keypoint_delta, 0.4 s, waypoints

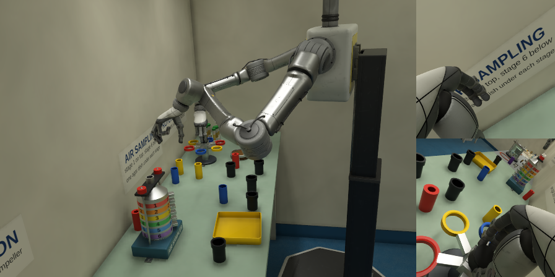R -71 637 1799, 0 100 0, -8 0 -100, 31, tips 15 28 134, 26 75 135, 7 75 135, -11 44 68. L -189 468 1337, 0 100 0, 98 0 -21, 72, tips 11 -7 134, 26 -95 135, 7 -95 135, -11 -43 71. Base. Camera 1589, -3 33 94, 100 8 0

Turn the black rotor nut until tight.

R501500500515500481484500522t503534487i498479494m499482493r500501495 L501500501503500497494499500t500500500i500500500m500500500r500499500 B500499500
